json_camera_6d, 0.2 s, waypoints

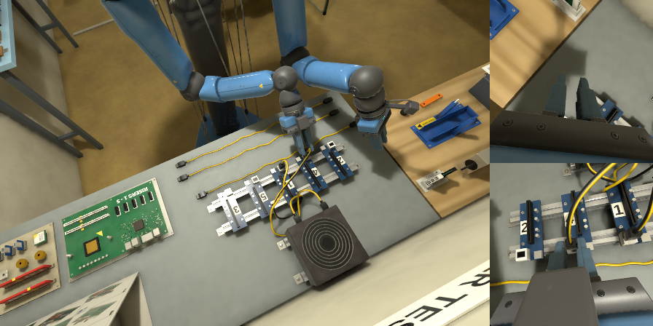R 194 -45 784, 35 87 34, -91 41 -11, 20. L 401 -61 732, 49 60 63, -56 77 -30, 20. Base. Camera 777, -7 -40 -91
{"right": {"position": [0.194, -0.045, 0.784], "rotation": [0.237, 0.273, -0.932, -0.905, 0.410, -0.110], "gripper": 0.020}, "left": {"position": [0.401, -0.061, 0.732], "rotation": [0.666, 0.208, -0.716, -0.562, 0.771, -0.299], "gripper": 0.020}, "base": [0.000, 0.000, 0.000]}

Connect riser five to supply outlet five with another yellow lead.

{"right": {"position": [0.189, -0.059, 0.779], "rotation": [0.238, 0.272, -0.932, -0.905, 0.410, -0.111], "gripper": 0.020}, "left": {"position": [0.401, -0.061, 0.732], "rotation": [0.666, 0.208, -0.716, -0.562, 0.771, -0.299], "gripper": 0.020}, "base": [0.000, 0.000, 0.000]}
